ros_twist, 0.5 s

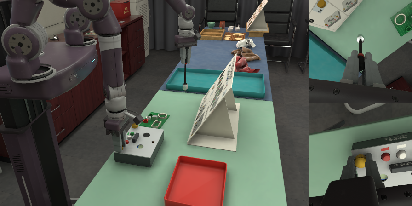R 288 -121 868, -1 -1 -100, 14 99 -1, 21. L 496 358 1037, 0 0 -100, -89 -45 0, 13. Base. Camera 558 -917 1451, -15 88 -45, 99 15 -3

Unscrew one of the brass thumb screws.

right_twist: {linear: {x: 0.001, y: 0.000, z: 0.000}, angular: {x: 0.00, y: 0.00, z: 0.00}}
right_gripper: {position: 0.047}
left_twist: {linear: {x: 0.001, y: 0.000, z: 0.000}, angular: {x: 0.00, y: 0.00, z: 0.00}}
left_gripper: {position: 0.000}
cmd_vel: {linear: {x: 0.000, y: 0.000}, angular: {z: 0.000}}
